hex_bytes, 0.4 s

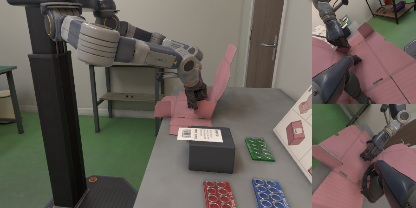R 154 320 886, 26 96 -7, 24 0 97, 0, tips 14 37 107, 20 51 106, 7 45 59, -10 43 56, -22 42 51. L 158 352 1071, 2 100 -1, 14 0 99, 96, tips 14 23 116, 20 -118 117, 4 -118 114, -12 -119 114, -28 -116 94. Base. Camera 1158, 0 32 95, 100 1 0

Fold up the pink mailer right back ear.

7FA7FD8007EE7F47F3FFF7B27158927EE88785C80A8017D5800800800800800800800800800800800800000800800800800800800800800800800800800800800800800800800
